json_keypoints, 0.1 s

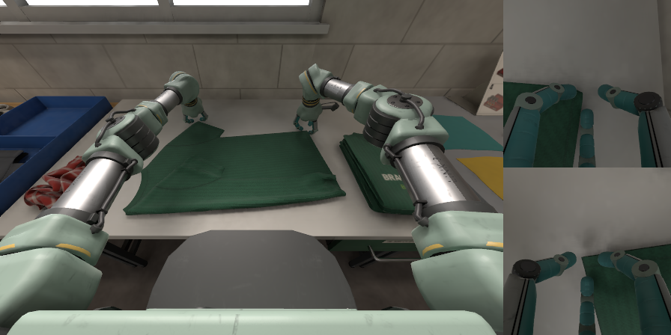R 728 -247 850, 26 -21 -94, -74 58 -34, 32, tips 0 -24 147, 21 12 147, -21 12 147. L 807 263 854, 54 16 -83, 80 23 56, 32, tips 0 24 147, 21 -12 147, -20 -12 147. Base. Head 0 49. Camera 106 0 1296, 66 0 -76, 0 -100 0
{"right": {"points": [696.2, -221.2, 963.1, 747.2, -261.9, 859.1, 708.6, -231.6, 841.4], "thumb": [0.0, -24.1, 146.8], "index": [20.9, 12.3, 146.7], "middle": [-20.6, 12.0, 146.8]}, "left": {"points": [742.5, 243.4, 953.1, 827.4, 268.6, 868.1, 786.3, 256.5, 839.2], "thumb": [0.0, 24.1, 146.6], "index": [20.6, -12.0, 146.7], "middle": [-20.5, -11.9, 146.6]}, "base": [0.0, 0.0, 0.000], "head": [0.000, 0.850]}

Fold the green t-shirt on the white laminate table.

{"right": {"points": [697.5, -220.2, 960.5, 748.8, -261.0, 856.6, 709.8, -230.5, 838.7], "thumb": [0.0, -24.3, 147.4], "index": [21.5, 12.1, 147.1], "middle": [-20.6, 12.4, 146.1]}, "left": {"points": [738.1, 243.6, 950.3, 823.2, 268.8, 865.4, 781.7, 256.5, 836.2], "thumb": [0.0, 23.8, 147.1], "index": [20.8, -12.2, 146.8], "middle": [-20.7, -12.2, 146.7]}, "base": [0.2, 0.0, 0.000]}
